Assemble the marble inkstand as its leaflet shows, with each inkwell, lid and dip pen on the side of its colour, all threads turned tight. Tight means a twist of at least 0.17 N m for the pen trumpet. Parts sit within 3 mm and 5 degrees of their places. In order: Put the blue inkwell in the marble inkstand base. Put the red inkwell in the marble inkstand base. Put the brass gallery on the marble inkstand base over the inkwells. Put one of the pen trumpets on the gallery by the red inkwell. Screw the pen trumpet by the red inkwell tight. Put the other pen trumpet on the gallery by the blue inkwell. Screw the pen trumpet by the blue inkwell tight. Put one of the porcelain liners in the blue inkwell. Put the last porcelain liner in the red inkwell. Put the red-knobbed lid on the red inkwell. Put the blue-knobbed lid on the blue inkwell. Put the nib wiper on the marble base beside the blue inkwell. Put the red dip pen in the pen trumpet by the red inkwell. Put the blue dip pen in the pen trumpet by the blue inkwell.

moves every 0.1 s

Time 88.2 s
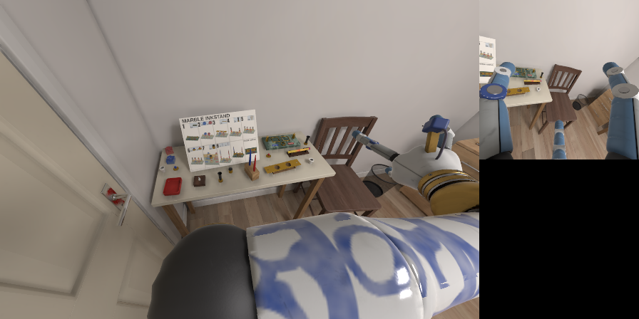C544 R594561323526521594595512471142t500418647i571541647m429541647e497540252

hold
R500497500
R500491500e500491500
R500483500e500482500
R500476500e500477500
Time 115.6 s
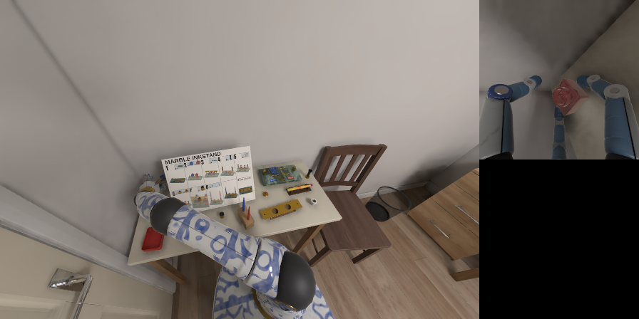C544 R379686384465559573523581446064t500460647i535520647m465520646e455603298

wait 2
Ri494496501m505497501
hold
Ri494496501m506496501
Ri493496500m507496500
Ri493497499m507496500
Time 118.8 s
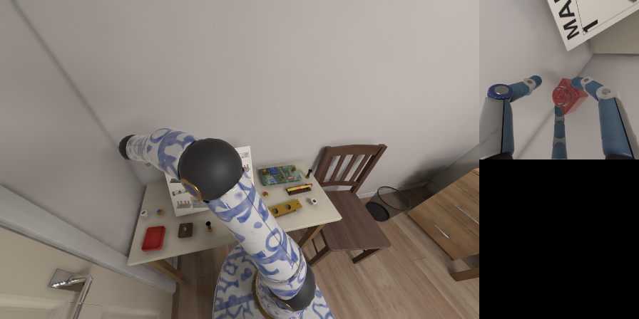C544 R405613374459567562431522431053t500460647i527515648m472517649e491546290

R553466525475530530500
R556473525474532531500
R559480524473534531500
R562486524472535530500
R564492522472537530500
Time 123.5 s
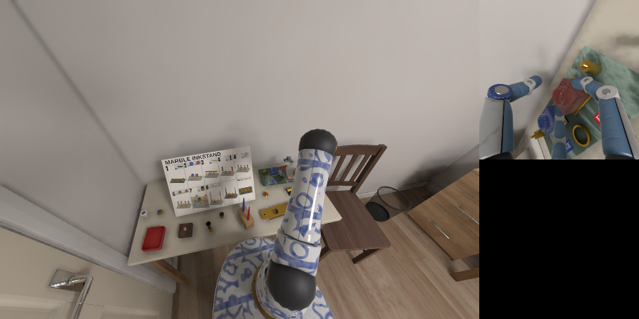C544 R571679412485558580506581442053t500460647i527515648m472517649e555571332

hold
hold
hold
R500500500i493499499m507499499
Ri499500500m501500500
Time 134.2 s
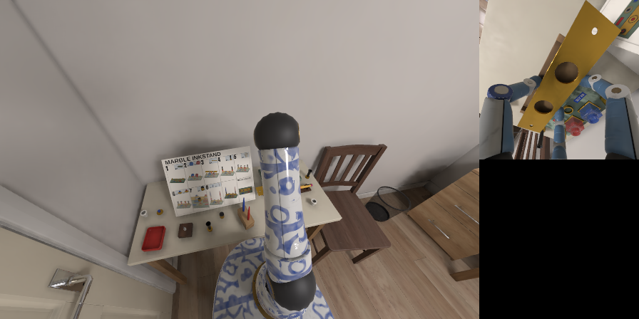C544 R549669370499600501474499597067t500461647i536522647m464522647e522550317

B500497500
B500496500
B500495500
B500494500
B500493500
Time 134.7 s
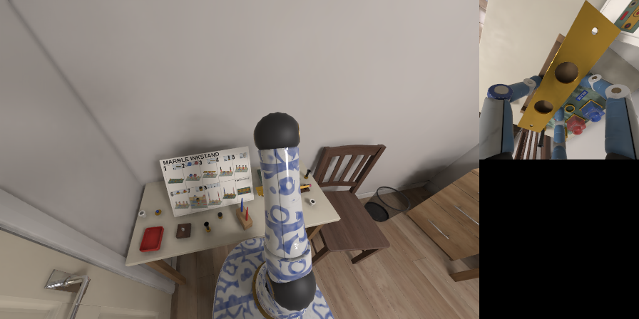C544 R549669370499600501474499597067t500461647i536522647m464522647e522550317

B501492500
B501492500
B500491500
B500490500
B500490500
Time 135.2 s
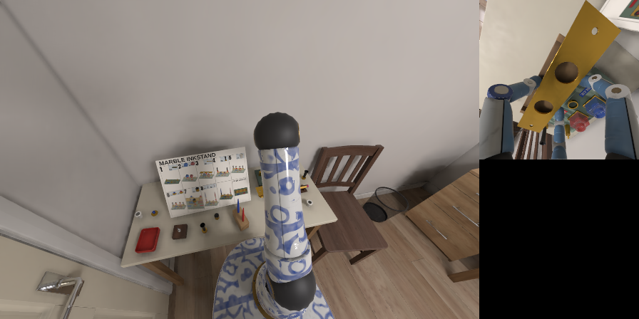C544 R549669370499600501474498597067t500461647i536522647m464522647e522550317

B500490500
B500489500
B500489500
B501489500
B501489500
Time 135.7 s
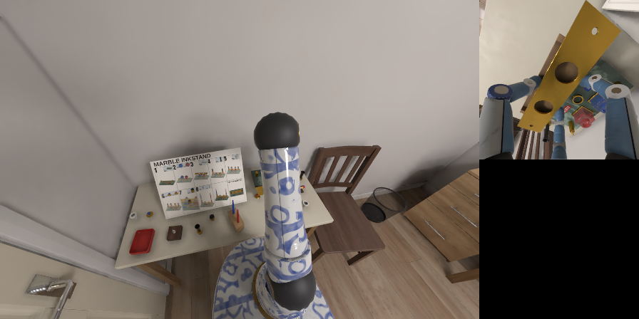C544 R549669370499600501474499597067t500461647i536522647m464522647e521550317

B500489500
B500489500
B500490500
B500491500
B500491500
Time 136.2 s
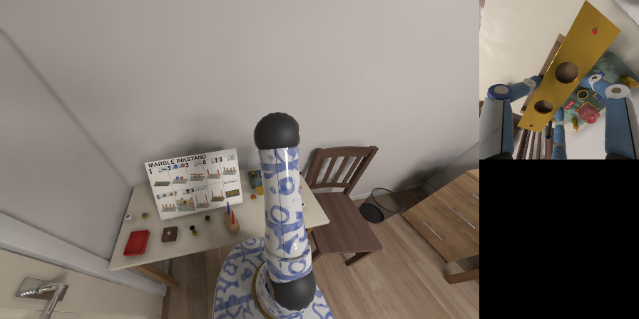C544 R549669370499600501474499597067t500461647i536522647m464522647e521550317

B501491500
B500492500
B500493500
B500494500
B500495500
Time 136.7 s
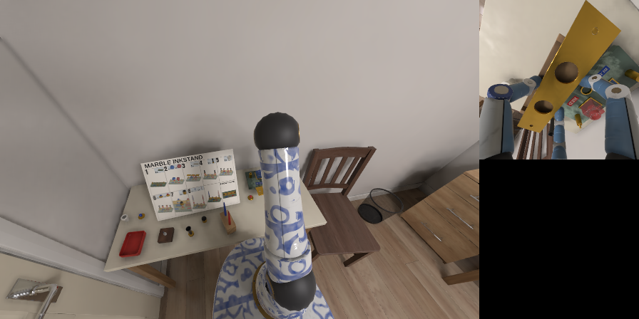C544 R549669370499600501474498597067t500461647i536522647m464522647e522550317

B500495500
hold
B500498500
hold
hold
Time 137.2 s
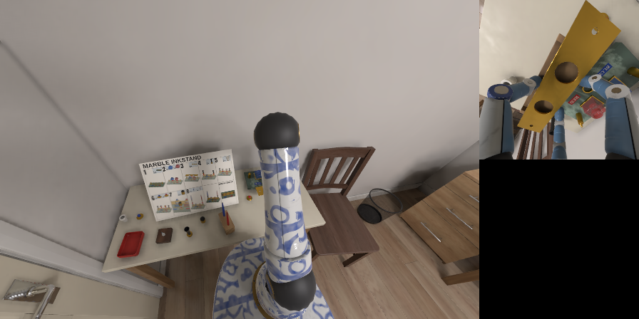C544 R549669370499600501474499597067t500461647i536522647m464522647e522550317

hold
hold
R499496504
R497493510500501500500
R493491524500503500500
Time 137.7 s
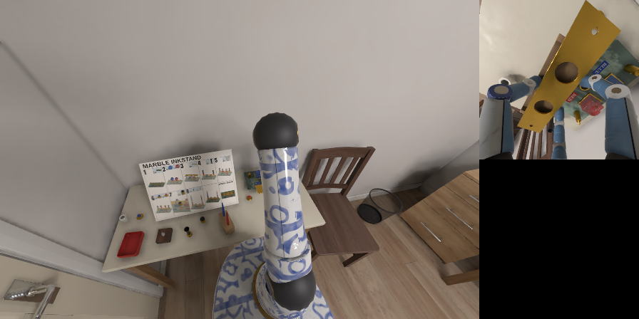C544 R548668373499600501475499597067t500461647i536522647m464522647e521551317

R489492539499504500500
R485497552499505499500
R483504559500505499500
R484513555500504500500
R487519544501503500500
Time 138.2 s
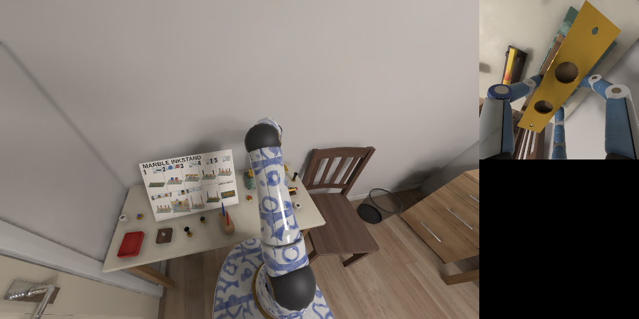C544 R540670400500600499483501599067t500461647i536522647m464522647e517566331

R492519528
R497513513
R500506504
hold
hold
R500500500500500500500
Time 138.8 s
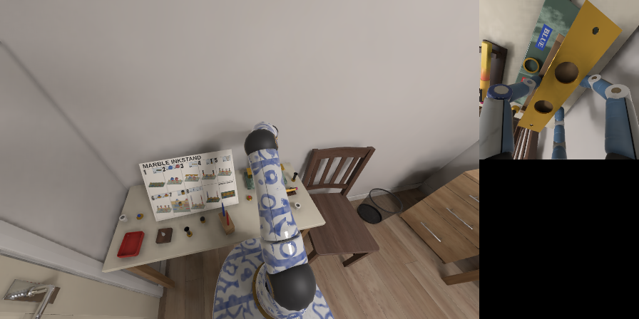C544 R539675406500600500484500599066t500460647i536521646m464521647e517574337

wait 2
R499501500
R499503500
R499505500
R499507500500499500500
R499509500
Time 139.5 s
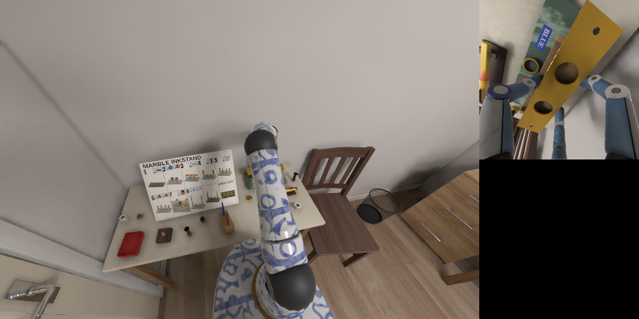C544 R538675406500600500483500599066t500460646i535521646m465521646e517574338

R499511500i499497500
R500512500501500500500
R500513500t500504500m502496500
Ri499496500
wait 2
R499511500
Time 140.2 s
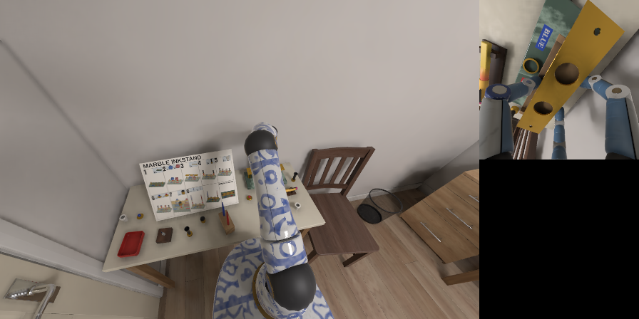C544 R538676406500600499483501599065t500460646i535522646m465521646e517575338

R499508500e496502500
R500504500
R500500500
R500496500
R500493499
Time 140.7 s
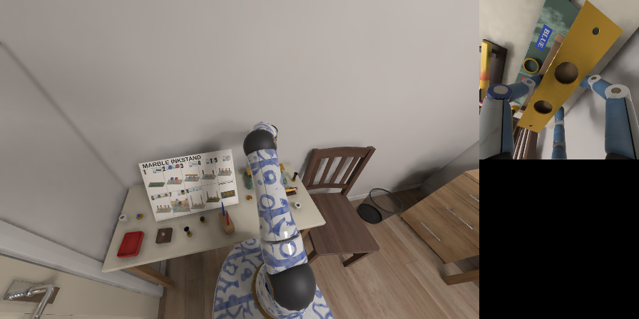C544 R538674406500600500483500599065t500460647i535521646m465520647e517574337

R500492499
R500493500m501497500
Rt500504500
R500497500i499498500m500498500
R501498500
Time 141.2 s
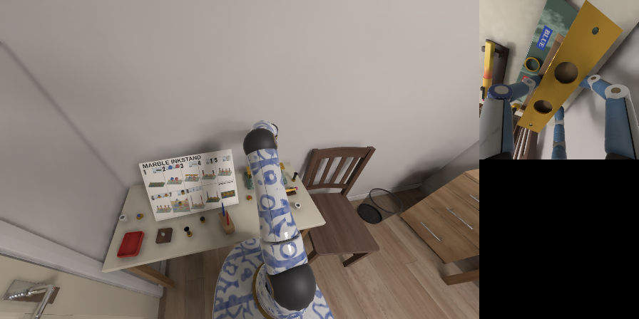C544 R538672406500600501483499599065t500459647i535521646m466520647e517572336

hold
hold
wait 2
R500497498
R500495496
R499493491
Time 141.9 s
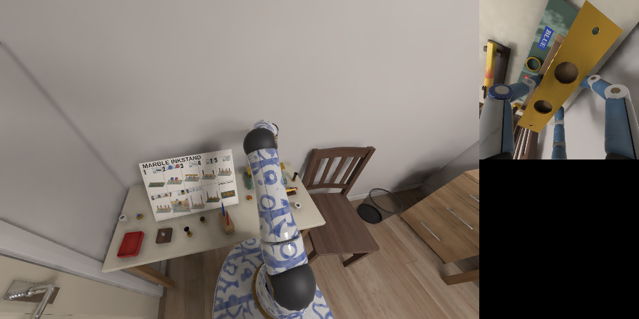C544 R538671405500600501483499599065t500460647i535521646m465520647e517571335

R498493485
R497493478
R496496472499499500500
R495498468500497501500
R494499466500496501500
